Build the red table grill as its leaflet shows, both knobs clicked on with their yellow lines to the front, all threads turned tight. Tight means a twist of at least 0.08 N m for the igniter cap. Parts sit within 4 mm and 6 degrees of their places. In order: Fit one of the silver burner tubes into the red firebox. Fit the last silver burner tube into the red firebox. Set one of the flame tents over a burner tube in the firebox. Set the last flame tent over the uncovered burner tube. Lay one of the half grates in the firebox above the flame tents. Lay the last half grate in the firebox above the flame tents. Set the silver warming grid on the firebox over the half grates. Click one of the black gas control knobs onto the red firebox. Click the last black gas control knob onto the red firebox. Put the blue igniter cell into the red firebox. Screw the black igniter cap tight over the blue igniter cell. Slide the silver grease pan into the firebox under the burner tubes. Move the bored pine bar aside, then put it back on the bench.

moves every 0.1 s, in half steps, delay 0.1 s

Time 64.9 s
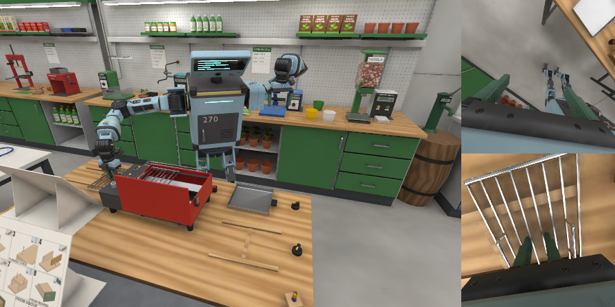C528 R334688527500600501596500470025e334605599 L571592574500600500403500476110e608549640

R500468500
R504442498
R508418498
R525400495e500502514
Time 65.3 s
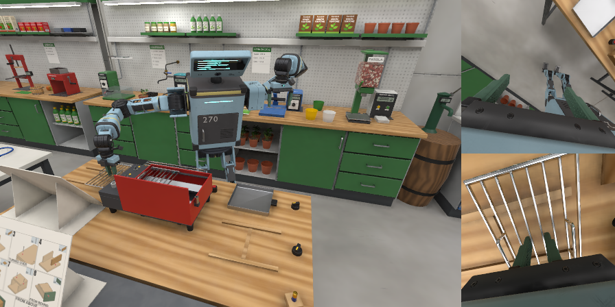C528 R335679527500600500595500470025e334605601 L571592574500600500403500476110e608549640

R543394490e501502506
R562400484e501496484
R578410478500498500500
R592422471
